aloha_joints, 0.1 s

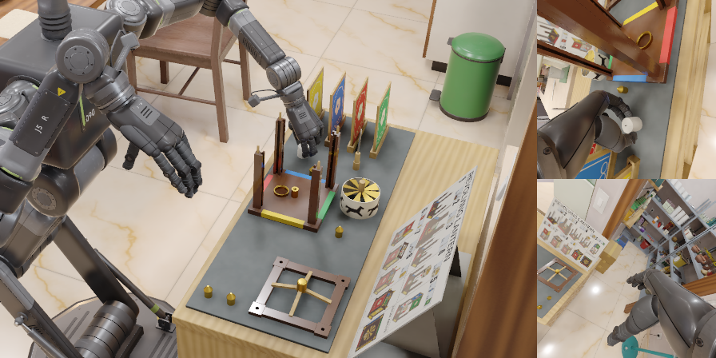R joints 107 60 -50 95 81 -113 30, 415 -360 1366, 0 0 -100, 100 0 0, 96, tips 15 -12 123, 21 106 124, 4 106 125, -13 107 122, -28 104 102. L joints 64 75 -90 101 68 -40 -12, 429 406 879, 2 33 -95, -74 64 20, 26, tips 15 -26 125, 24 -68 125, 6 -66 125, -10 -40 66, -21 -39 59. Torso joints 374. Base. Camera 867 -1164 2119, -25 73 -64, 94 35 3
[1.123, 1.312, -1.567, 1.768, 1.185, -0.690, -0.217, 0.27, 0.015, -0.026, 0.125, 0.024, -0.068, 0.125, 0.006, -0.066, 0.125, -0.010, -0.040, 0.066, -0.021, -0.039, 0.059, 1.866, 1.044, -0.874, 1.663, 1.421, -1.968, 0.527, 1.00, 0.015, -0.012, 0.123, 0.021, 0.106, 0.124, 0.004, 0.106, 0.125, -0.013, 0.107, 0.122, -0.028, 0.104, 0.102, 0.374, 0.000, 0.000, 0.000]

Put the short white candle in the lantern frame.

[1.123, 1.313, -1.568, 1.768, 1.185, -0.690, -0.216, 0.11, 0.015, -0.035, 0.123, 0.024, -0.064, 0.124, 0.006, -0.062, 0.124, -0.010, -0.040, 0.063, -0.021, -0.039, 0.056, 1.865, 1.044, -0.874, 1.663, 1.421, -1.968, 0.527, 1.00, 0.015, -0.012, 0.123, 0.021, 0.106, 0.124, 0.004, 0.106, 0.125, -0.013, 0.107, 0.122, -0.028, 0.104, 0.102, 0.374, 0.000, 0.000, 0.000]
